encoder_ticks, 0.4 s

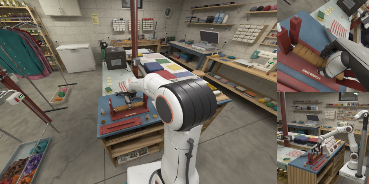R joints -12 10 111 -13 37 -4, 604 132 70, -17 -3 -98, 97 15 -18, 37, tips 21 37 177, 33 95 178, 8 96 177, -14 58 84, -30 57 76. Torso joints 457. Base. Camera 27 143 676, 77 -13 -62, -16 -99 0
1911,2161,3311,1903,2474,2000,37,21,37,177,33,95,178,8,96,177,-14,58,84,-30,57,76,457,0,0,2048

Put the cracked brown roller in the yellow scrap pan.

1910,2117,3251,1875,2595,1959,23,25,78,163,31,74,171,8,78,171,-15,59,80,-30,58,73,457,0,0,2048
